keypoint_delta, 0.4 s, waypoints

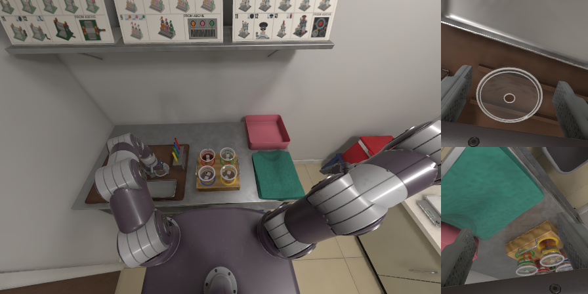R 457 623 264, -32 93 17, -49 -1 -87, 94. L -397 865 427, 0 100 0, -99 0 -17, 94. Base. Camera 930, 0 81 59, 100 0 0

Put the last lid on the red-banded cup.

R500500500 L499525503
